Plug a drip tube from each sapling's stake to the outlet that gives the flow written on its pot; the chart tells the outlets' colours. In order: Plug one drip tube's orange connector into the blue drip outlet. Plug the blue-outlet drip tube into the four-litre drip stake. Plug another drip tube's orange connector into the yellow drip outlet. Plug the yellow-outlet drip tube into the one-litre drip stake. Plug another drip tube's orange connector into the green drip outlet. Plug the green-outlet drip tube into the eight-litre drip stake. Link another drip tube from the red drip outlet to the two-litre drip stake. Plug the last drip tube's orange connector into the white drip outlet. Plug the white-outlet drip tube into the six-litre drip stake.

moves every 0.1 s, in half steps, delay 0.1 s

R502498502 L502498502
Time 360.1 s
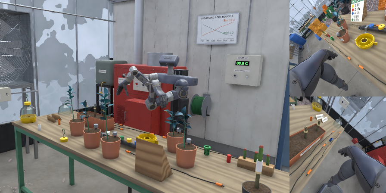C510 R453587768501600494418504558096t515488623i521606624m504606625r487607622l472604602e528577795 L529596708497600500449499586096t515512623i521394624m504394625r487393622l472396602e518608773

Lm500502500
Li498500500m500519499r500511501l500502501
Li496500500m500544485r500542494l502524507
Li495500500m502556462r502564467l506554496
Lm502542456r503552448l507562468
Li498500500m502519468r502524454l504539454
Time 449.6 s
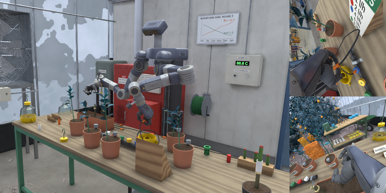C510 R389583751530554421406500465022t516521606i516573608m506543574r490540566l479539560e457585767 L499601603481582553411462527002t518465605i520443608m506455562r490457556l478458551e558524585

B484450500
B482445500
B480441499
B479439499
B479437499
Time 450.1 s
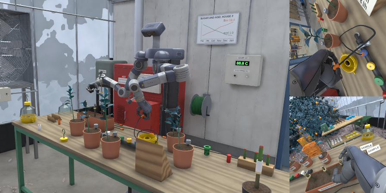C510 R388584783529554421406500465022t516521606i516573608m506543574r490540566l479539560e456585799 L498601635481583553411462527002t518465605i520443608m506455562r490457556l478458551e556524617

B478435499
B478435499
B479437499
B480440499
B481443499
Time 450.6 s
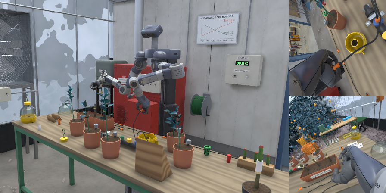C510 R387584822529554421406500466022t516521606i516573608m506543574r490540566l479539560e455585837 L496601673481583553411463528002t518465605i520443608m506455562r490457556l478458551e554524654

B483448499
Lt502491497i501511492 B485453500
B486460500
B488467499
B492475499
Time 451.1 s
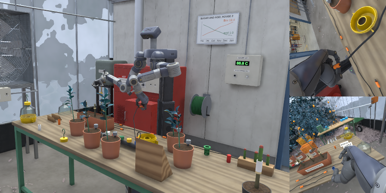C510 R386584850529554421406500466022t516521606i516573608m506543574r490540566l479539560e454585863 L495601701482583553411463528000t518465605i527445606m506455562r490457556l478458551e553524680

Lt503490496i494510493 B495483500
B497492500
hold
hold
hold
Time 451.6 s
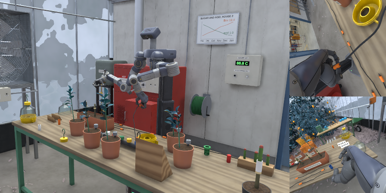C510 R386584856529554421406500466022t516521606i516573608m506543574r490540566l479539560e454585867 L494601707482583553412463528002t519465606i523444606m506455562r490457556l478458551e553524685

hold
hold
hold
hold
hold
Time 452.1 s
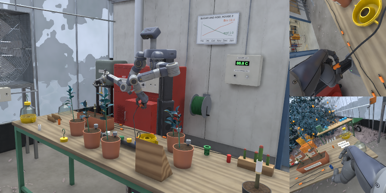C510 R386584856529554421406500466022t516521606i516573608m506543574r490540566l479539560e454585867 L495601707482583553412462528002t519465606i523444606m506455562r490457556l478458551e553524685

Lt503489495i498511493
hold
hold
hold
hold
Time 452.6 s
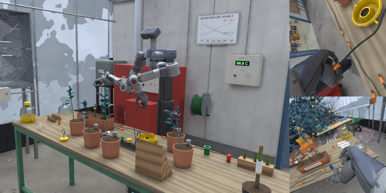C510 R386584856529554421406500466022t516521606i516573608m506543574r490540566l479539560e454585867 L495601707482583553412462528002t521466606i522444606m506455562r490457556l478458551e553524685

L493516505498498498500i500510494
L480534506497496493500
L474546507496494489500
L470554508495490483500i495511493
L470560508493486476500
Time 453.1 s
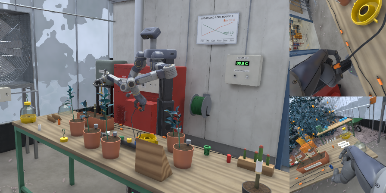C510 R386584856529554421406500466022t516521606i516573608m506543574r490540566l479539560e454585867 L490609708485585551408469525001t520465606i527445606m506455562r490457556l478458551e542531682

L470564508491484472500
L472572509489484471500e404544503
L472580509491484474500t503489495i499510494
L474586507494488480500t503486493i499513492
L480590506495492487500t503484492i499515490
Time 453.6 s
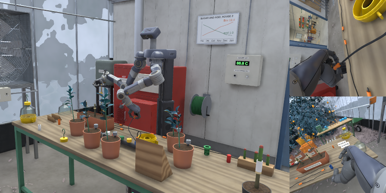C510 R386584856529554421406500466022t516521606i516573608m506543574r490540566l479539560e454585867 L482630710501590543401495512001t521466606i525445606m506455562r490457556l478458551e518545685

L487586505t503481489i498517487
L493574503t502479488i502518488e462540525
L496560501t501477486
L498546502t501477485i505519487
L500530500t501476485i505521487
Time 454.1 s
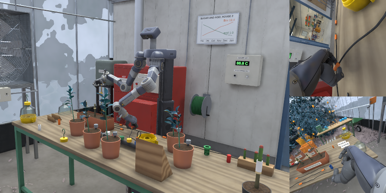C510 R386584856529554421406500466022t516521606i516573608m506543574r490540566l479539560e454585867 L479651711504591542401500510000t523464605i519444606m506455562r490457556l478458551e509556692

L502516500t500480488i504518489r500500499
L502506500500500500500t499485492i503515492m500500498r499499498l500499499
Lt496491495i502509496
Lt496489493i502511494m500500499r500499500
Lt496492496i501508497m500500501l501500500
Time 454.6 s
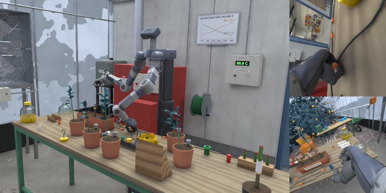C510 R386584856529554421406500466022t516521606i516573608m506543574r490540566l479539560e454585867 L479654711504591542401500510000t523459604i520450605m506455561r489456554l477457550e508558693

L502500500t497489494i502510495r500500501
Li502511494l501501501
Lt498485490i502514491m500500501r500501500
Lt499485490r500501500
Lt498492495i501506495m500502503r500501502l500501501
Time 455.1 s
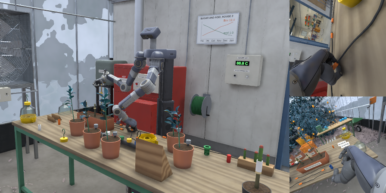C510 R386584856529554421406500466022t516521606i516573608m506543574r490540566l479539560e454585867 L479654711504591542401500510000t521459606i520450606m506454562r490457556l478458551e508558693

Lt497504499i499494500m500502507r500502506l500501503
Lt496511502i498486501m500503509r500504507l501502505
Lt496511501i496486502m500500510r500502508
Lt497510501m500499508
Lt499506500l500500502
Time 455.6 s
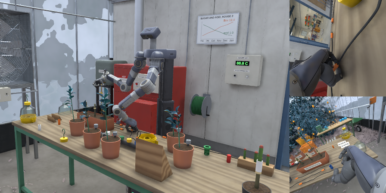C510 R386584856529554421406500466022t516521606i516573608m506543574r490540566l479539560e454585867 L479654711504591542401500510007t517469607i518437608m506457573r490460564l479461556e508558693

Lt500502500i499498500m500500501
Lt500499500r500500501l500500502
Lt501498500
Ll500500502
hold
Ll501500501
hold
